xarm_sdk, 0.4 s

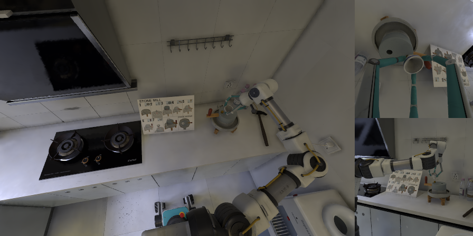R 621 -464 272, 30 30 -91, 17 92 35, 49, tips 0 -31 199, 27 16 199, -27 15 199. Base. Camera 105 -24 1025, 56 -10 -82, -18 -98 -1
arm.set_servo_cartesian([621.0, -464.5, 271.8, 158.7, 12.8, 164.4])
arm.set_gripper_position(240)
arm.move_thumb(0.0, -31.2, 198.9)
arm.move_index(26.6, 15.6, 198.9)
arm.move_middle(-27.3, 15.3, 199.0)
base.move(0.0, 0.0, 0.0)

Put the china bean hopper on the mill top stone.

arm.set_servo_cartesian([647.9, -521.3, 250.2, 158.4, 4.5, 146.7])
arm.set_gripper_position(170)
arm.move_thumb(0.0, -25.3, 197.7)
arm.move_index(19.6, 9.6, 197.0)
arm.move_middle(-19.1, 9.8, 197.0)
base.move(-0.1, -0.1, 0.0)
